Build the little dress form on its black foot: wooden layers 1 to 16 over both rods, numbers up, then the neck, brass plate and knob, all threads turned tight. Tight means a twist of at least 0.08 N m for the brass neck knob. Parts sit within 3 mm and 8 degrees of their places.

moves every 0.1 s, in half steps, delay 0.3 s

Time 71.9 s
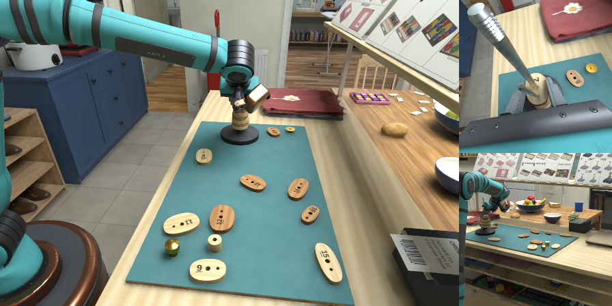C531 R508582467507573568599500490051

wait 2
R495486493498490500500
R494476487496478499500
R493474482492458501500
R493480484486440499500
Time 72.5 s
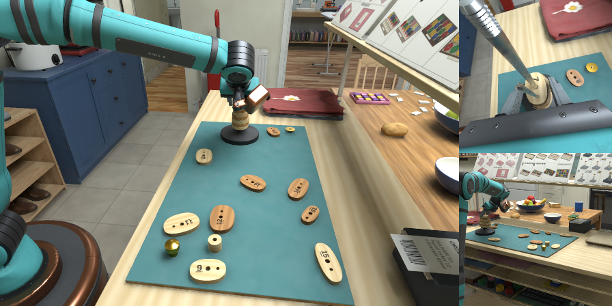C531 R508582467506573568600500491051

R494486486480430496500
R495488487479426493500
R498488487477426491500
R504490488479426488500
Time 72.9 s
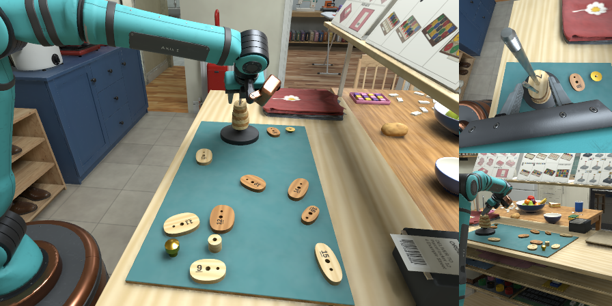C531 R507578464482580557595499531051

R507492490479426484500
R510492490481426484500
R514490493485426483500
R519492494488428483506
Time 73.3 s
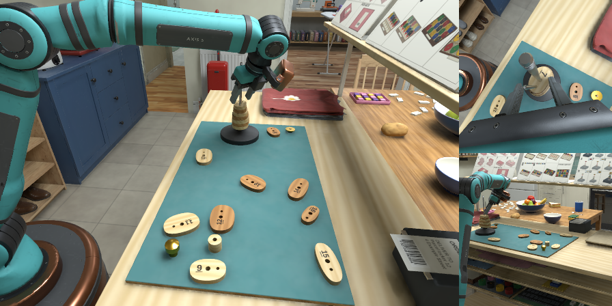C531 R508577462468588536573499568051

R521494495491426483500
R522494496496426484500
R527496498498424488500
R527496500501424492500
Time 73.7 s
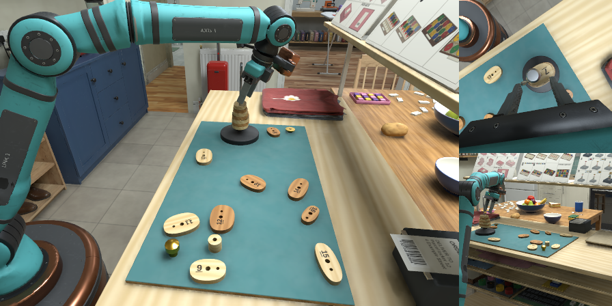C531 R512576461467594511532500595057

R528498503499424497500
R528502502499424502500
R527504506497424506500
R528508505495424510500
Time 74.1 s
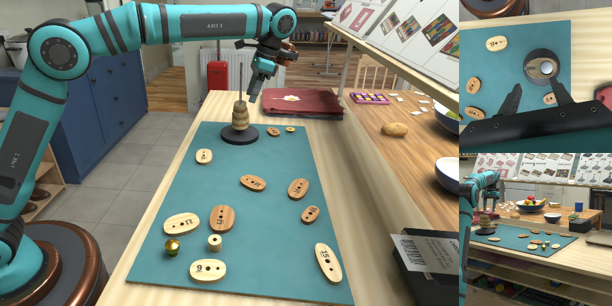C531 R517575461471596495482500598057

R528510506491424511500
R528514506489426513500
R526516507486426512500
R528520504483426511500
